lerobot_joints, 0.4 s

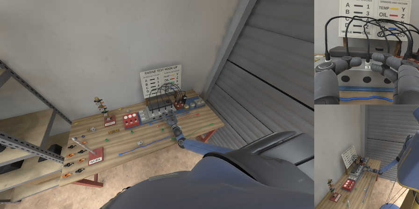R joints 0 40 -48 91 49 0 129, 734 -352 121, 100 0 0, 0 -100 0, 23, tips 0 -23 159, 15 22 160, -15 22 160. Torso joints 926. Base. Camera 127 -34 1011, 62 -21 -75, -33 -94 0
{"j1.pos": -0.1, "j2.pos": 39.7, "j3.pos": -48.4, "j4.pos": 90.5, "j5.pos": 48.6, "j6.pos": -0.3, "j7.pos": 128.9, "grip.pos": 15, "thumb_x.pos": 0.0, "thumb_y.pos": -23.3, "thumb_z.pos": 158.8, "index_x.pos": 15.2, "index_y.pos": 21.7, "index_z.pos": 160.2, "middle_x.pos": -15.2, "middle_y.pos": 21.8, "middle_z.pos": 160.0, "t1.pos": 925.7, "forward.pos": 0.0, "left.pos": 0.0, "turn_left.pos": 0.0}

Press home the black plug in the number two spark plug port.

{"j1.pos": 3.1, "j2.pos": 34.2, "j3.pos": -50.3, "j4.pos": 88.8, "j5.pos": 48.9, "j6.pos": -1.8, "j7.pos": 122.8, "grip.pos": 15, "thumb_x.pos": 0.0, "thumb_y.pos": -23.2, "thumb_z.pos": 158.8, "index_x.pos": 15.2, "index_y.pos": 21.6, "index_z.pos": 160.5, "middle_x.pos": -15.2, "middle_y.pos": 22.0, "middle_z.pos": 160.4, "t1.pos": 926.0, "forward.pos": -0.1, "left.pos": 0.0, "turn_left.pos": 0.0}
